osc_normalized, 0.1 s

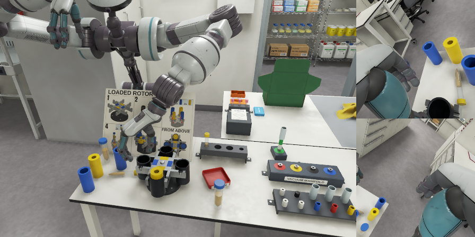R 600 23 518, 0 0 -100, 100 0 0, 119, tips 21 -14 152, 30 130 154, 6 130 155. L 780 292 163, 1 -1 -100, -57 82 -1, 53, tips 21 -21 153, 30 -95 155, 5 -95 155. Base. Camera 1454 551 698, -86 -14 -50, -15 99 -3

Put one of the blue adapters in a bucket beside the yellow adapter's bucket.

[0.000, 0.000, 0.000, 0.000, 0.000, 0.000, -1.00, 0.000, 0.000, 0.000, 0.000, 0.000, 0.000, 0.000, 0.000, 0.000, -0.084, -0.122, 0.001, 0.004, -0.001, -0.039, 0.10, 0.000, 0.000, 0.000, 0.000, 0.000, 0.000, 0.000, 0.000, 0.000, 0.000, 0.000, 0.000]
